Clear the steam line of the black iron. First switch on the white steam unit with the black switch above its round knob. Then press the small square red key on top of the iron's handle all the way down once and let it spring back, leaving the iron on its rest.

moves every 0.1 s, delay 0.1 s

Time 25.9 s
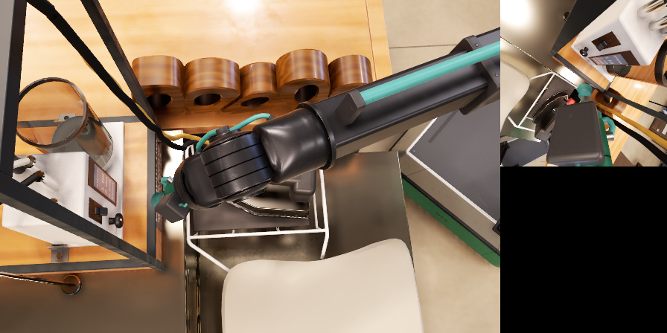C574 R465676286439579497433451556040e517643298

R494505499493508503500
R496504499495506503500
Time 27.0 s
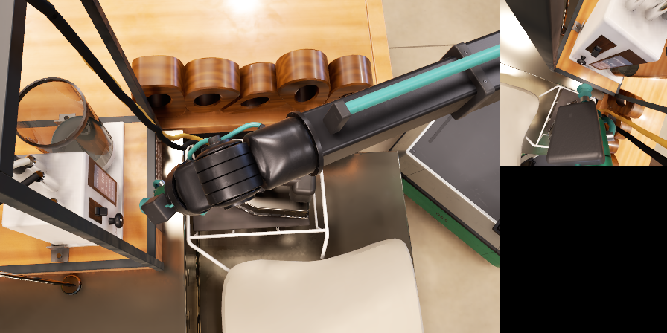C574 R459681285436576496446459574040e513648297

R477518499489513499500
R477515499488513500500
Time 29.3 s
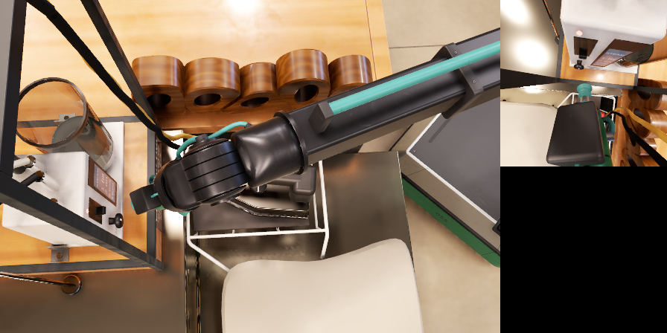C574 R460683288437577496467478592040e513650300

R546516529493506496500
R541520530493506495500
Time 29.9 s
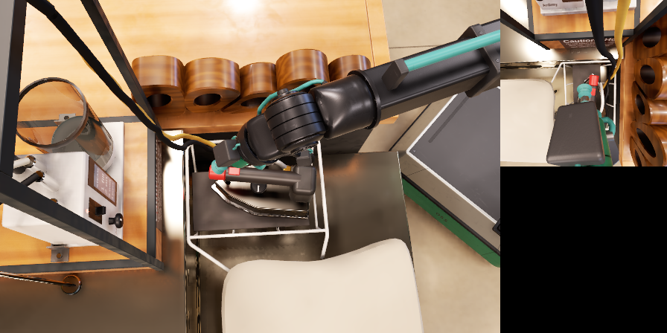C574 R488699307444582492480495598040e539664321

R506527508497504498500
R502518503498502498500
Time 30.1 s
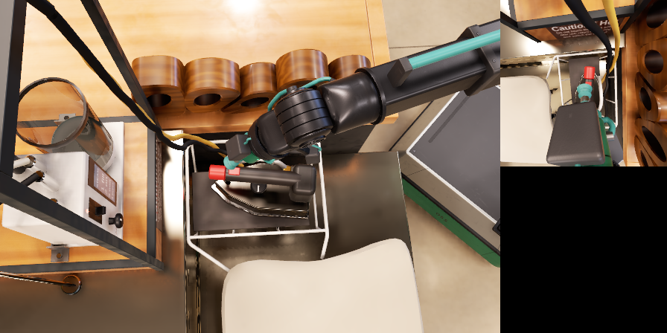C574 R491706310445583491483499599040e541669323

R501509500
R500503500
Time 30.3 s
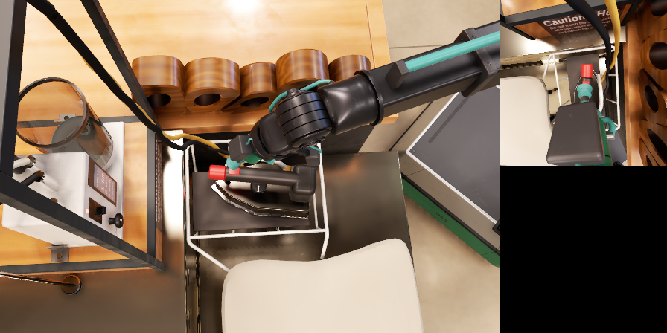C574 R491710310446584491484501599040e540671323

hold
hold
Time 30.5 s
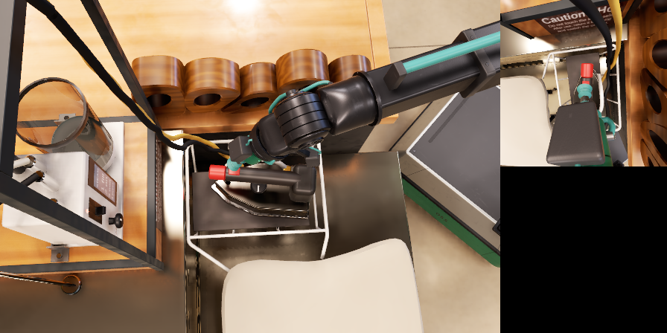C574 R491710310446584491484501599040e540671323

R499504500
R498508499
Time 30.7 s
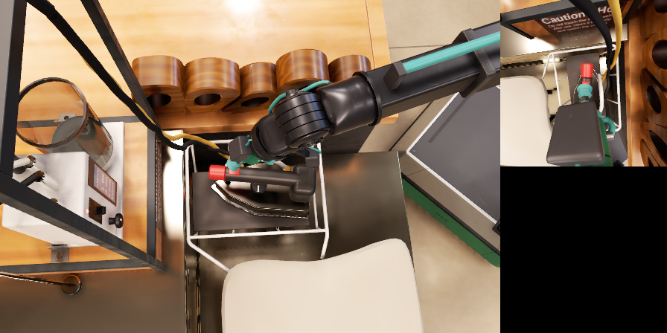C574 R491711310446584491484501599040e540672323

R497511499
R496513499
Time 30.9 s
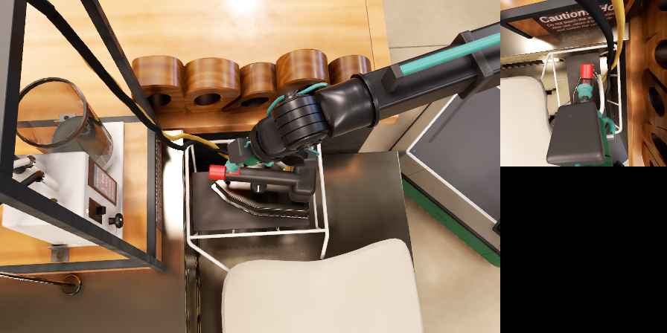C574 R490713310446584491484501599040e540674323

R496512499
R497510499
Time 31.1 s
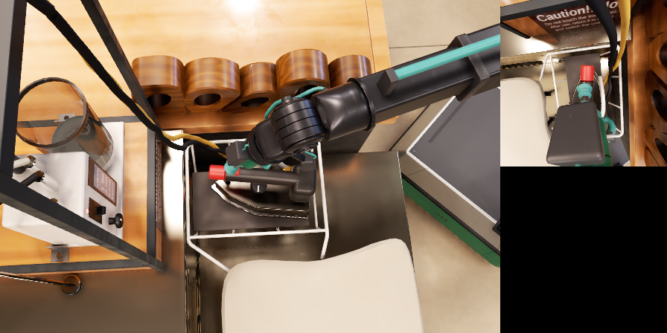C574 R489716309446584491484501599040e539676323

R498508499
R498506500
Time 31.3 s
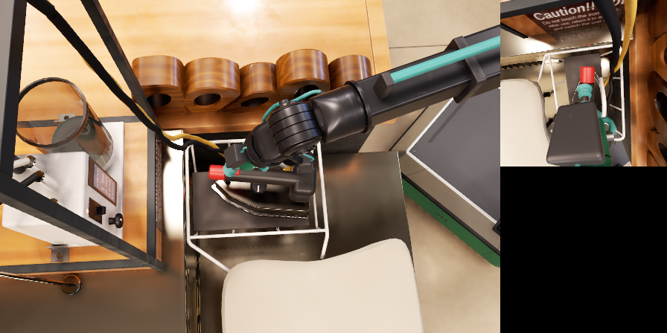C574 R489717309446584491484501599040e538677323

R498505500
R499505500
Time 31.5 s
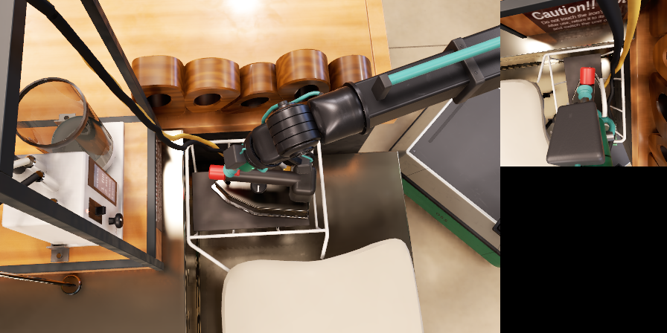C574 R488719309446584491484501599040e538678322

hold
hold
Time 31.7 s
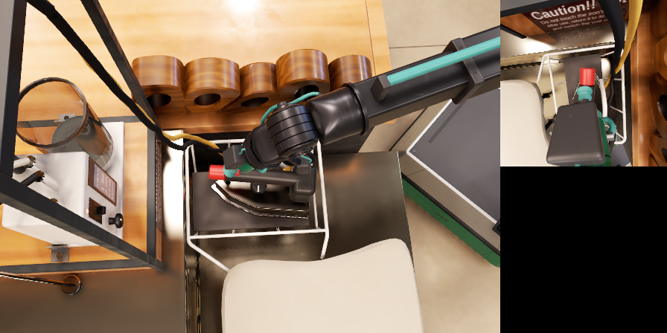C574 R488719309446584491484501599040e538679322

hold
R502496500
R505488501
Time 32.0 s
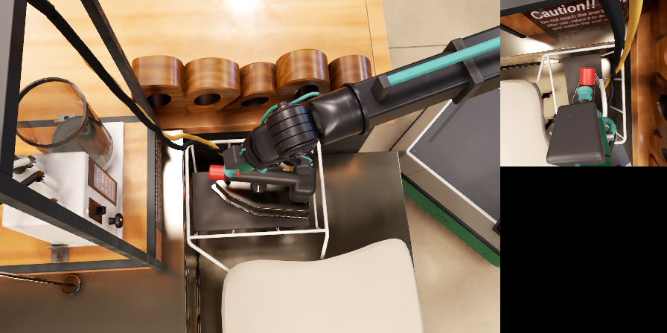C574 R488719309446584491484501599040e538679322

R510478502
R515469503
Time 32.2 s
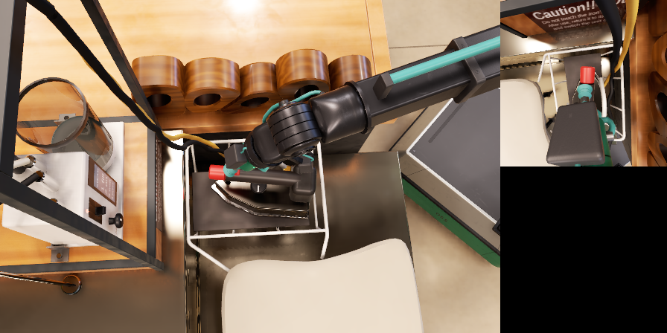C574 R490715310446584491484501599040e540674323

R520464504
R524462504
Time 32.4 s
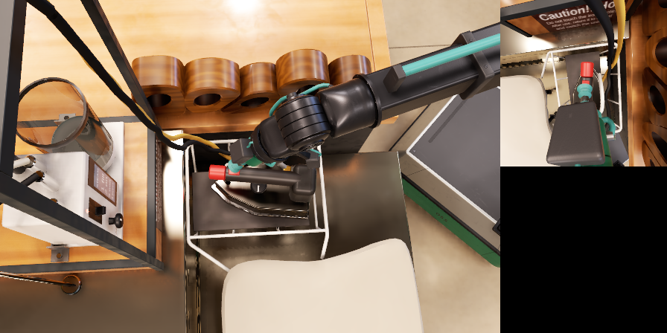C574 R493708310446584491484501599040e544667324

R523467504
R521473504
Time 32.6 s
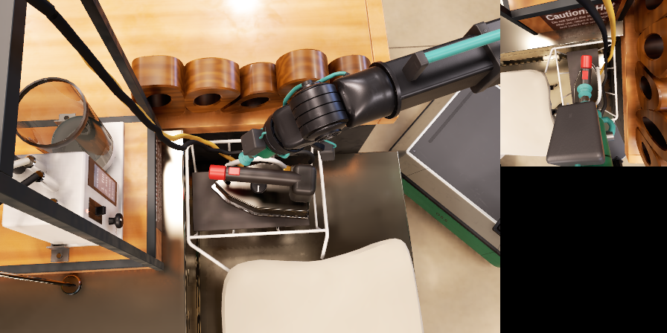C574 R497702311446584491484501599040e547664324

R516481503
R510488502
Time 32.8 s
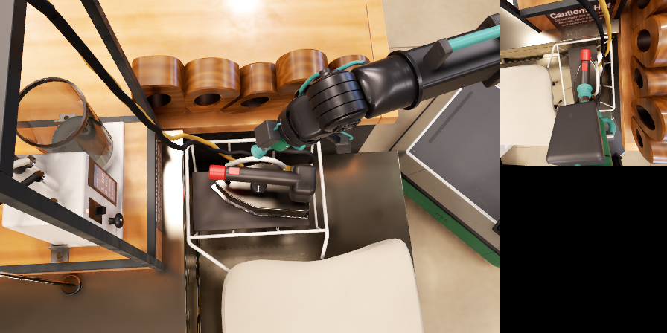C574 R503694312446584491484501599040e553657325

R505493501
R502498501
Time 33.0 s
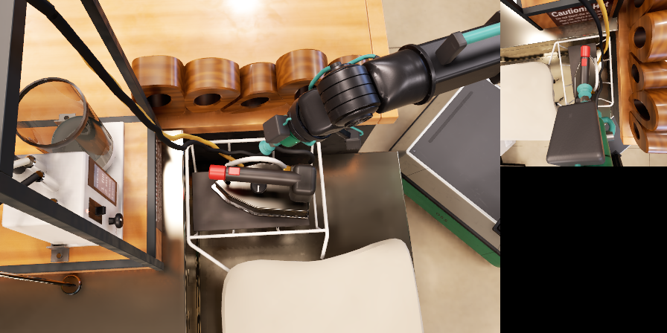C574 R505692312446584491484501599040e554656326

hold
hold
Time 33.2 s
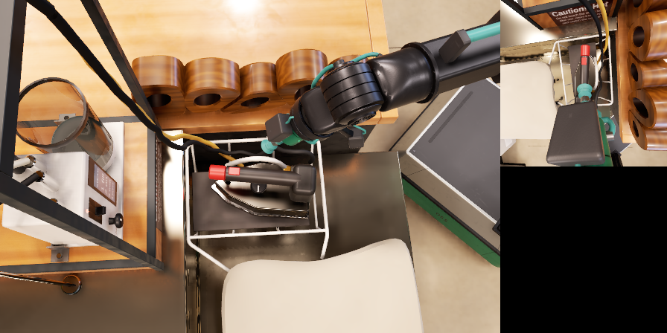C574 R505692312446584491484501599040e554656326

hold
hold
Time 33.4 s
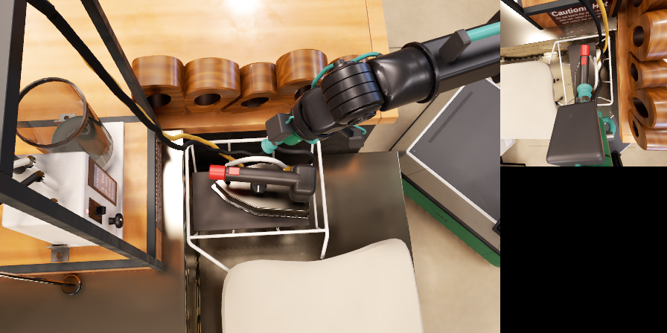C574 R505692312446584491484501599040e554656326

hold
hold
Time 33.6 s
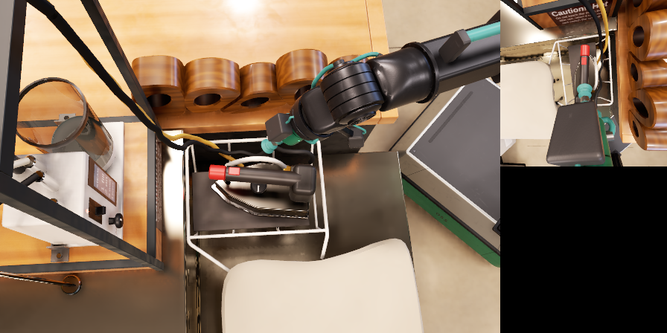C574 R505692312446584491484501599040e554656326

hold
hold
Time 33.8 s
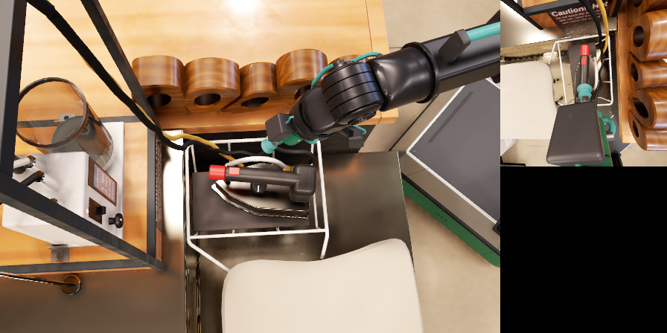C574 R505692312446584491484501599040e554656326

done
